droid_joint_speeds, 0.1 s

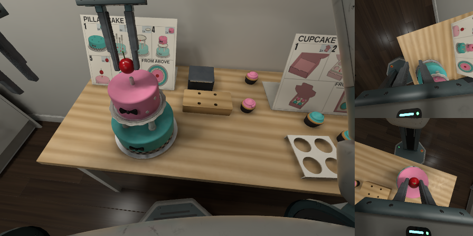R joints 127 2 -108 83 -32 88 70, 466 92 310, -34 0 -94, 0 100 0, 35. L joints 129 62 -99 123 -61 101 -48, 434 330 299, 0 0 -100, 94 -34 0, 34. Torso joints 585. Camera 128 -4 540, 58 -5 -81, -8 -100 0

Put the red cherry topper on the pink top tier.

[-0.08, 0.01, -0.05, 0.10, -0.07, -0.12, 0.01, 0.80, 0.00, 0.00, 0.00, -0.01, 0.00, 0.00, 0.00, 0.73, -0.001]
